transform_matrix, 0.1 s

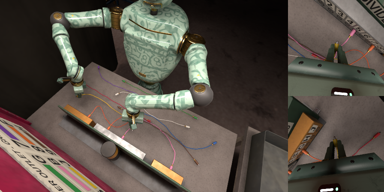R 501 -272 102, 21 -15 -97, -60 -80 -1, 11. L 500 143 102, 22 9 -97, 38 -93 0, 11. Base. Camera 692 297 842, -47 -23 -85, -50 86 4
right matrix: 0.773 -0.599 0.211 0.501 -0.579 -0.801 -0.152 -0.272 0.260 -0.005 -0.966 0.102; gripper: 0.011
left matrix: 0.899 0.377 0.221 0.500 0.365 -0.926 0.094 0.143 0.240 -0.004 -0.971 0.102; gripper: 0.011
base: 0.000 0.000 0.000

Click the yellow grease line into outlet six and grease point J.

right matrix: 0.859 -0.450 0.242 0.510 -0.436 -0.893 -0.112 -0.268 0.267 -0.009 -0.964 0.100; gripper: 0.000
left matrix: 0.937 0.261 0.234 0.510 0.253 -0.965 0.066 0.125 0.243 -0.003 -0.970 0.102; gripper: 0.000
